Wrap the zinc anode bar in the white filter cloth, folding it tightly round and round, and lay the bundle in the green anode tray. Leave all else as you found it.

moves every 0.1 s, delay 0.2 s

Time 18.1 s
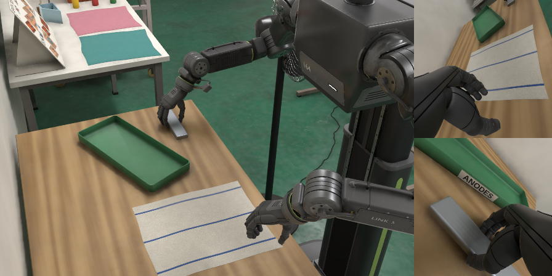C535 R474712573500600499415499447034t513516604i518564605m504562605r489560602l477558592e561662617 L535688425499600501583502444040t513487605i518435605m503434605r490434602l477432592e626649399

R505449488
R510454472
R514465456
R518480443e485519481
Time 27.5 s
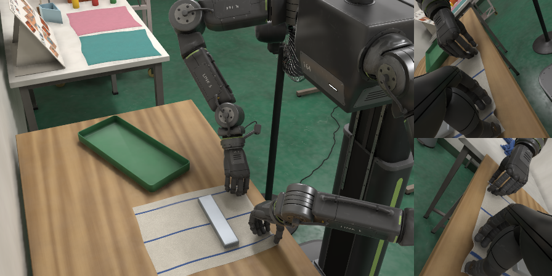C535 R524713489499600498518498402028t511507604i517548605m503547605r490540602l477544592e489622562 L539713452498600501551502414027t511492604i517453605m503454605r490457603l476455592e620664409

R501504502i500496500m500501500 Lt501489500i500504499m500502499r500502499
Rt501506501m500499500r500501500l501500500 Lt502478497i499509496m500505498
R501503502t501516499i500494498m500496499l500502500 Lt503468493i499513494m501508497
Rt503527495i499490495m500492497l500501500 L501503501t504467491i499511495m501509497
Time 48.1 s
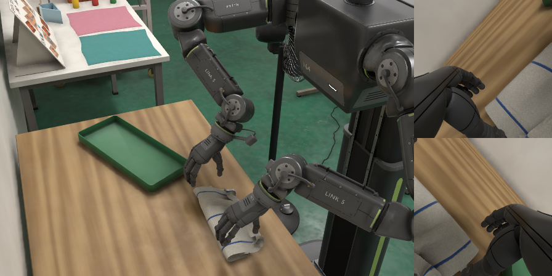C535 R500700487499600499410499457068t512499605i518580605m504580605r490580602l477581589e489620555 L518700438498600500596502527068t513501604i518420605m503420605r490420603l477419590e608665408

hold
hold
hold
R503509501500502500500 L498509501500503500500
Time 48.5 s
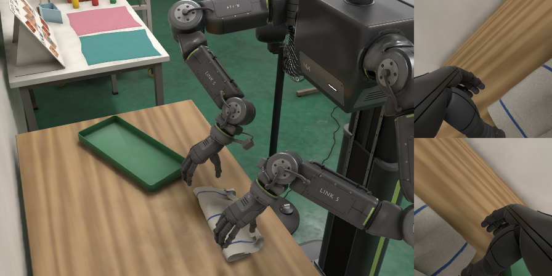C535 R499700487498600500406498465068t512499605i518580605m504580605r490580602l477581589e489620553 L518700437498600499593502535068t513501604i518420605m503420605r490420603l477419590e607667410

R505519502499505500500 L497519500500505499500
R506528502499505500500 L497528500500505499500
R504530502e505521493 L498530500
R503525501500502500500 L500525501500502500500
R502519501 L500518501
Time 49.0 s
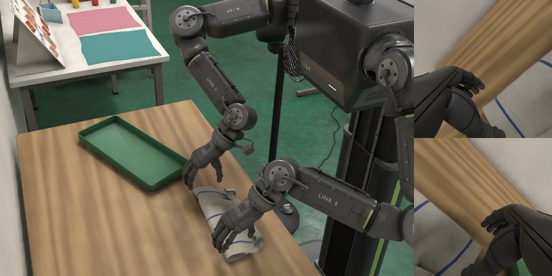C535 R500705487498600499405498469068t512499605i518580605m504580605r490580602l477581589e490625552 L517705437499600499595501531068t513501604i518420605m503420605r490420603l477419590e607668410

R501510501 L501510501
hold
L501501500
hold
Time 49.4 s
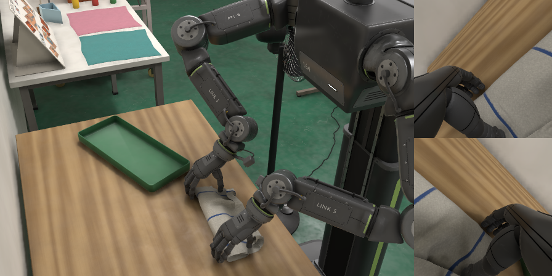C535 R501713487498600499405498470068t512499605i518580605m504580605r490580602l477581589e491630550 L516713437499600499595501530068t513501604i518420605m503420605r490420603l477419590e608669412

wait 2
Rt500504500i500495500m500495500r500496500l500496502 Lt499494500i500505500m500505500r500504500l500504502
hold
Rt500504500i500495500m500495500r500496500l500496502 Lt499494500i500505500m500505500r500504500l500504502
Rt500505500i500495500m500495500r500496500l500496501 L500500501t500494500i500505500m500505500r500504500l500503501
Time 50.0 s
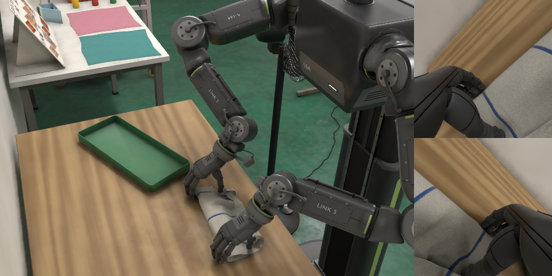C535 R501713487499600499405499470065t513499605i518577605m504577605r490578602l477579590e491630550 L516713437499600499595501530064t513499604i518423605m503422605r490422602l477421590e608669412

Rt500505500i500495500m500495500r500496500l500495501 Lt500494500i500505500m500505500r500504500l500505501
Rt500505500i500495500m500495500r500496500l500496500 Lt500494500i500505500m500505500r500504500l500505500
Rt500505500i500495500m500495500r500496500l500499499 Lt500494500i500505500m500505500r500504500l500502499
Rt500505500i500495500m500495500r500495500l499501499 Lt500494500i500505500m500505500r500505500l499499499
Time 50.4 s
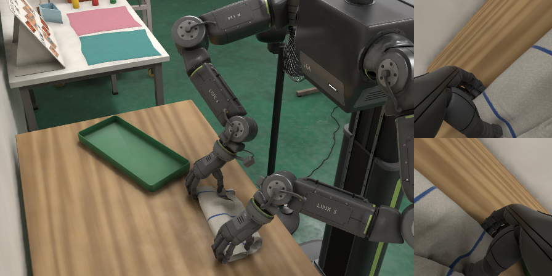C535 R501713487499600499405499470056t512503604i518571605m504571605r490573602l477571593e491630550 L516713437499600499595501530053t512494604i517429605m503428605r490427602l477429593e608669412

Rt500506500i500495500m500495500r500495500l499502498 Lt501494500i500505500m500505500r500505500l499498498
Rt500506500i500495500m500495500r500495500 Li500505500m500505500r500505500
Rt500506500i500495500m500494500r500495500 Lt501495500i500505500m500505500r500505500
Rt501506500i500495500m500495500r500495500l500498499 Lt500495500i500505500m500505500r500505500l500502499
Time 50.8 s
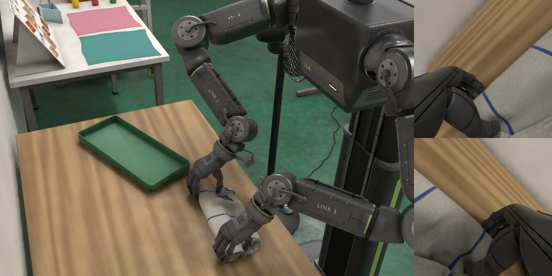C535 R501713487499600499405499470046t512506604i518565605m504565606r490568602l477569593e491630550 L516713437499600499595501530042t512489604i517435605m504435605r490432602l477431593e608669412

Rt501506500i500495500m500494500r500495500l500495500 Li500505500m500505500r500505500l500505500
Rt501506500i500494500m500494500r500495500l500494500 Lt500496500i500505500m500505500r500506500l500506500
Rt500506500i500494500m500494500r500494500l500494500 Lt500496500i500506500m500505500r500506500l500506500
Ri500494500m500494500r500495500l500494500 Lt500496500i500506500m500505500r500506500l500505500
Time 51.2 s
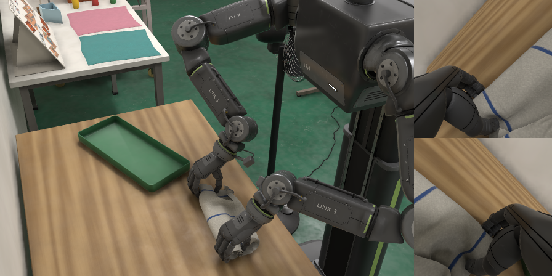C535 R501713487499600499405499470036t512510604i518559606m504558606r490561602l477566592e491630550 L516713437499600499595501530032t512485604i517441605m504441605r490439603l477434592e608669412

Rt500505501i500494500m500494500r500494500l500494500 Lt500496500i500506500m500505500r500506500l500505500
Rt500505500i500493499m500494499r500494500l500495500 Lt500496500i500506500m500505500r500506500l500505500
Rt500506500i500493500m500494500r500494500l500495500 Lt500495500i500507499m500505500r500506500l500505500
Rt500507500i500494500m500495500r500494500l500495500 Li500507499m500505500r500506500l500505500
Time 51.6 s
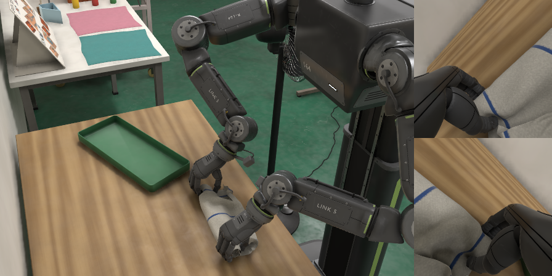C535 R501713487499600499405499470025t512514605i518553606m504551606r490555602l477559592e491630550 L516713437499600499595501530023t512482604i517447606m504447605r490446603l477440592e608669412

Rt500507500i500494500m500495500r500494500l500495500 Lt500495500i500507499m500505500r500506500l500505500
Rt501507500i500492499m500494500r500494500l500495500 Lt500495500i500505500m500505500r500506499l500505500
Rt501508500i500492499m500495500r500494500l500495500 Lt500494500i500505500m500505500r500506499l500505500
Rt501508500i500492498m500494500r500494499l500495500 Lt500494500i500506499m500505500r500506500l500505500
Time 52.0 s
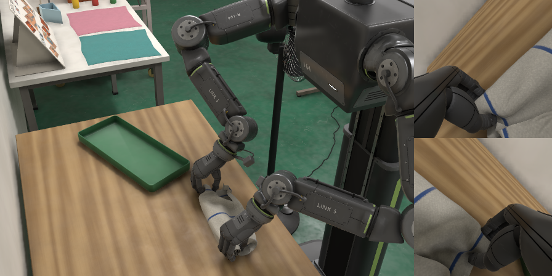C535 R501713487499600499405498470013t512520605i518547606m504544606r490547603l477553592e491630550 L516713437499600499595501530013t512479604i518454605m504453605r490454603l477447592e608669412

Rt500508499r500494499l500495500 Lt500494500i500507498m500505500l500505500
Rt501510497m500497498l500493500 Lt500493500m500505500r500504500l500505500
Rt502523492i498489495m500494496l501492500 Lt500492500m500505500l500505500
Rt504533485i497482491m501491494 Lt501488497i499505498m500503498l500507500
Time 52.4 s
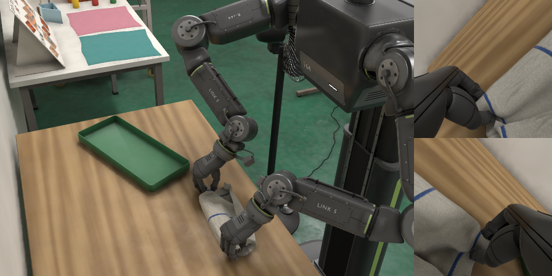C535 R501712487499600499405498470004t512524605i518542605m504539606r490540602l476547592e491630550 L516713437499600499595501530005t512476605i518458605m504458606r490460603l477453592e608669412

Rt505535483i497480490m501490495l501497500 Lt503474491i498512495m501507496
Lt505463482i497519491m501510494
Rm502490494 Lt505463480i499521489m501511494
Rt504534483
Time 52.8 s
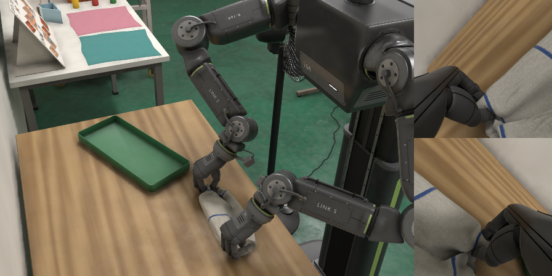C535 R501713487498600499405498470000t513528604i518541605m503539606r490538602l477540592e491630550 L516713437499600499595501530001t513473605i515458605m504460606r490462602l476460592e608669412

Rt504535482i497480489 Lt504464481
hold
Lt504464481
hold
R500500501 L500500500
R500494501 L500494500
R500485501500499500500 L500486500
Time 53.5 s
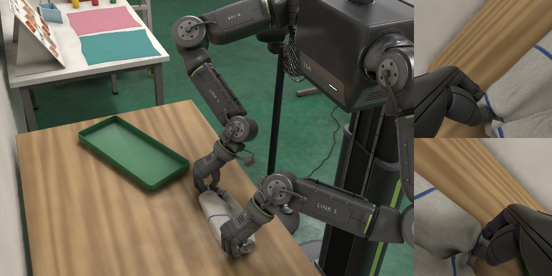C535 R501713487498600499405498470000t512529604i518541605m503539606r490538602l477540592e491630550 L516713437499600499595501530000t514472605i517458605m503461606r490462602l477461592e608669412

R498474500500498500500i497479489 L499475500500501500500
R498465500500497500500e494475507 L498465500500503500500
R496457499500494500500e493467510 L496456499500506501500
R494450499500492500500e494461512 L494449499500508501500e484482481
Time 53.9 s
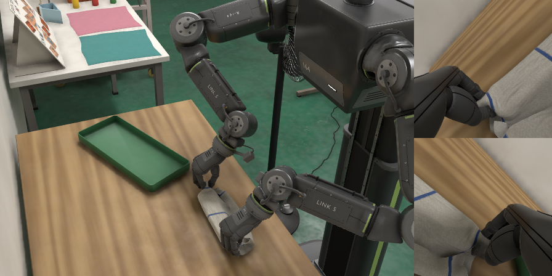C535 R500708487498600499405498469000t513529604i518542606m503539606r490538602l477540592e490627551 L516708437499600499596501529000t515471605i517457606m503461605r490462602l477461592e607668411

R492447498500491500500e495459515 L492447498500510500500e480474475
R492448498500491500500e497460517 L492447498500510500500e478466471
R493456499500492500500e499467515 L493455498500508500500e480465473
R495466500500493500500e500474513 L495464498500506500500e485469478
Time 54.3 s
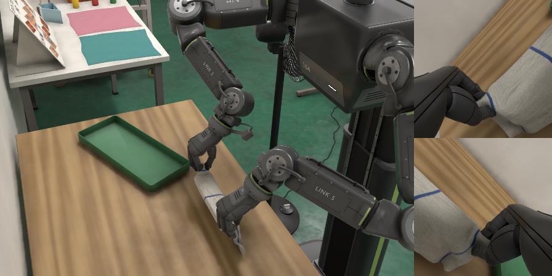C535 R498691486498600499408498461000t513529604i518542605m503539606r490538602l477540592e488615555 L513692436499600499598501520000t515470605i517457606m503461605r490462602l477461592e603663405

R498478500e501484508 L498478499500504500500e491480487
Re500492504 Le496490493
hold
L500497500
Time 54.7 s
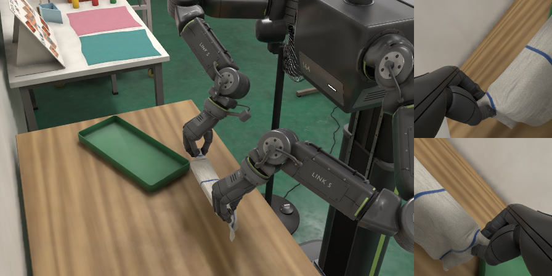C535 R496681485498600499411498454000t513529604i518542606m503539606r490538602l477540592e488606559 L512681435499600499599501513000t515470605i517456606m503461605r490462602l477461592e597653398

hold
hold
L501498501
hold
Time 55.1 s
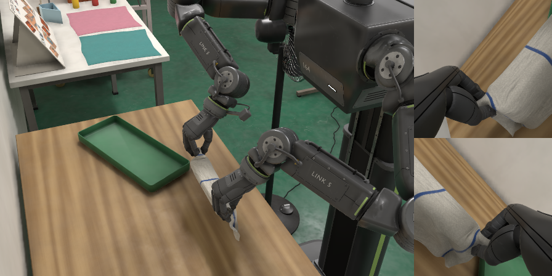C535 R496680485498600499411498454000t513529604i518542606m503539606r490538602l477540592e488605559 L511680435499600500599501513000t515470605i517456606m503461605r490462602l477461592e597652397

hold
hold
hold
hold
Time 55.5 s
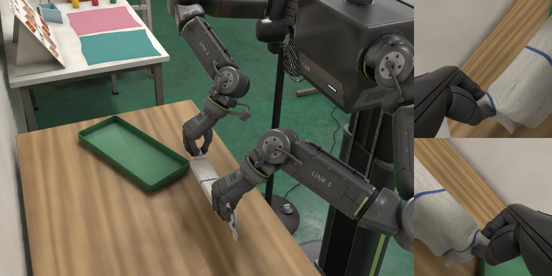C535 R496680485498600499411498454000t513529604i518542606m503539606r490538602l477540592e488605559 L511680435499600500599501513000t515470605i517456606m503461605r490462602l477461592e597652397

hold
hold
hold
hold
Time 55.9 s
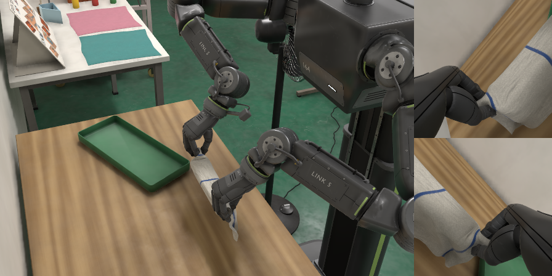C535 R496680485498600499411498454000t513529604i518542606m503539606r490538602l477540592e488605559 L511680435499600500599501513000t515470605i517456606m503461605r490462602l477461592e597652397

hold
R491498508499498500500 L494498509e488501502
R480498515499497500500 L486498518500499500500e475502505
R465499525500495500500 L475498531e457499507
R455499532500494500500 L467498540500498500500e443488507
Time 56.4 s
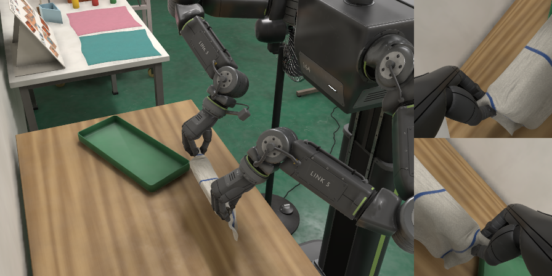C535 R495680486498600499412498453000t513529604i518542605m503539606r490538602l477540592e488605560 L510680436499600500599501513000t515470605i517457606m503461605r490462602l477461592e596652397

R448498537500493500500 L461498546500498500500e433478508
R446497538499492500500 L459497549500497501500e429470512
R445497538499492500500e512501546 L459497550500497501500e430470520
R445497538499492500500e512504540 L459497550e434471527
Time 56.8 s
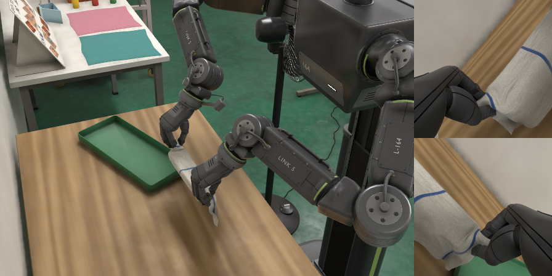C535 R479681497499600499415499447000t513529604i518542605m503539606r490538602l477540592e490603574 L499681450499600500599501516000t515470605i517457606m503461605r490462602l477461592e579649400

R445497537499492500500e512508533 L459497551500498501500e437471534
R445497536500491501500e510509526 L459497551501498501500e440468539
R446498535500491500500e507508518 L458497552501498501500e444466544
R446498535499492500500e504508510 L458496551501498501500e449464549
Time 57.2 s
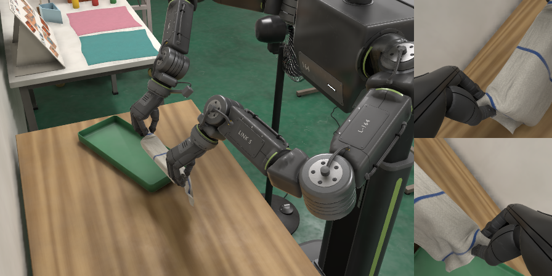C535 R459681510499600499421499439000t513529604i518542605m503539606r490538602l477540592e494603590 L484681466499600499598501519000t515470605i517457606m503462605r490462602l477461592e556639408

R446497535499492500500e502508504 L458496552501498501500e454467556
R447496534499492501500 L458496552501498501500e462478560
R447496534499492501500 L458496552501498501500e469490565
R448497532499492501500 L460498550501498501500e477505567
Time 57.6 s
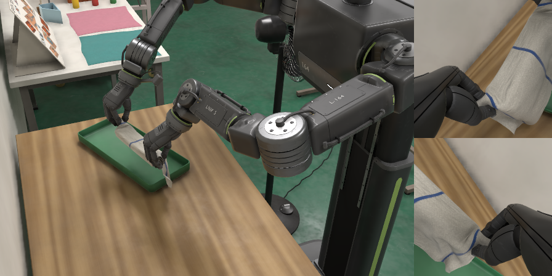C535 R439681524500600499427499431000t512529604i518542605m503539606r490538602l477540592e497606595 L469681483500600498597501523000t515470605i517457606m503462605r490462602l477461592e538627424

R452504529499492500500 L467508542e486514560
R461512524499493500500 L478520533501499501500e493518550
R479523516 L492529522e499518534
R496531511 L504532515i498523488e504524522
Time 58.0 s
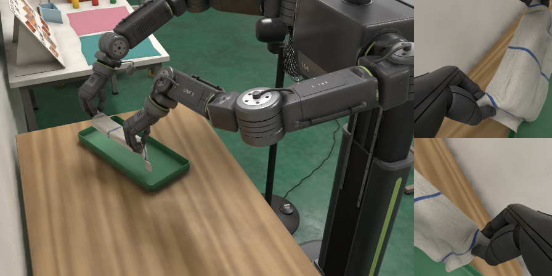C535 R421682536499600499434499425000t513529604i518542605m503539606r490538602l477540592e496612593 L456683498500600498597501525000t515470605i517457606m503462605r490462602l477461592e529626445

R510533511 L514531514501500501500e507528514
R517531513 L519530515
R519528516 L520528516
R519525517 L519526516
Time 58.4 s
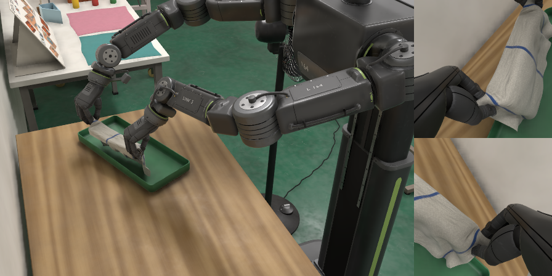C535 R418693541499600498436498423000t513530604i518542605m503539606r490538602l477540592e495621590 L456693504499600499597501526000t516470605i518456606m503462605r490462602l477461592e529633454

R518523516 L518522515e509523511
R518521515 L517520514
R517518514 L517518513
R516516513 L516516512
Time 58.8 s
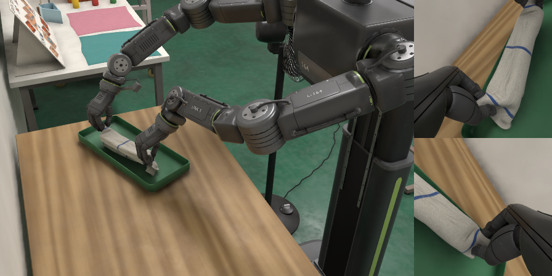C535 R424703547499600498436498424000t513530604i518542605m503539606r490538602l477540592e498625595 L462703510499600499597501526000t516470605i518456606m503462605r490462602l477461592e532641458

R514514511 L514514511
R512512509 L511512509
R508508506 L508508505
hold
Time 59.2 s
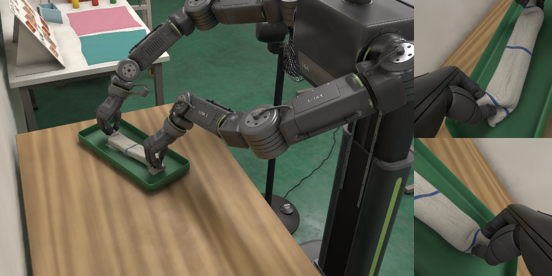C535 R429709551499600498436498424000t513530604i518542605m503539606r490538602l477540592e501628598 L466709514499600499597502526000t516470605i518456606m503462605r490462602l477461592e534646461

hold
hold
hold
hold
R502500500t504532484 L502501500t501467483i497522489l500499500
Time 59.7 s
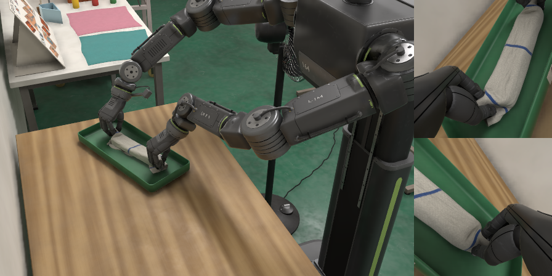C535 R430711552499600498436498424000t513530604i518542605m503539606r490538602l477540592e501629599 L467710515499600499597502526000t516470605i518456606m503462605r490462602l477461592e535648462

Rt503523490i498488495m501497497r499506501l499505501 Lt499477489i499514493m501502497r499494501l499495501
Rt500503498i499505499m500511500r499512501l498515501 Lt497497498i500497499m500490501r499486501l498486501
Rt500489500i500516500m500521500r499519501l499520500 Lt496513500i501484499m500478500r500481500l500476500
Rt500485501i500518500m500519500r500515500l501520499 Lt497516501i503483500m500480500r500481500l501482499
Rt500485501i500519499m501514500r501508499l501511499 Lt497517500i502483499r501489499
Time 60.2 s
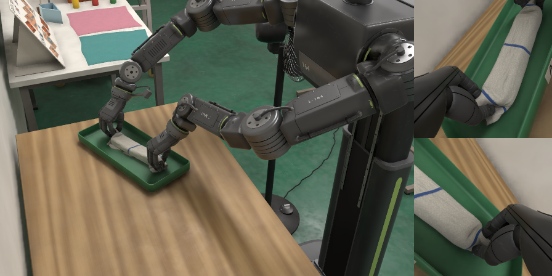C535 R430711552499600498436498423002t513531604i518545606m503545605r489546603l475549593e502629599 L467711516499600499597502526001t515468604i515453606m503456606r489453603l475452593e535648462

R502499497t500494500i500515498m500505499r501507499l501505499 Lt499507500i502485500r500494499l501497499
Ri501511499 Lt500501500i503487500
Rt500501500 Li503488500r500499500
Ri502503500 Li503489501
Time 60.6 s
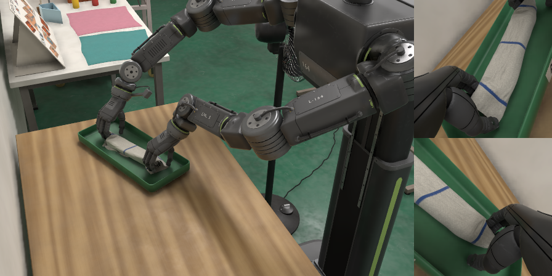C535 R430711553499600498435498424034t513516604i516564604m503562605r490560602l477564592e502630599 L468711515499600499597502526032t512485604i517441604m503439605r489438602l477437591e535648462

Ri503501500 Li503489501
R502497498i503500501 L501498500
R501495498i504498501 L501495499i503490501
R501486499i504497501 L501487499
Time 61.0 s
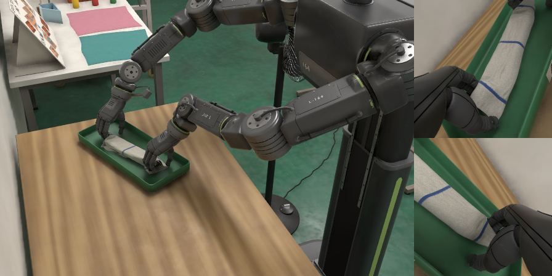C535 R430711553499600498435498424035t513517604i516567604m503562605r490562602l477564591e501629599 L468711515499600499596502526032t512483605i517438604m503438605r489438602l477437591e535648462

R501477499i503497501 L502478499i502492501
R502468500i502497501 L503469500i502494501
R504465502e501479510 L505464500i501497501
R507470505i499498500e504481512 L510470502i499506500
